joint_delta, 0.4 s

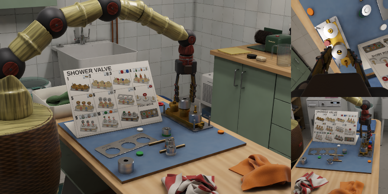R joints -4 51 16 50 0 62 110, 820 53 131, 0 0 -100, -96 28 0, 56. Torso joints 329. Base. Camera -146 -1507 755, 42 85 -32, 90 -44 1

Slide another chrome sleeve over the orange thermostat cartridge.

R500505502499500494500490 B500500500
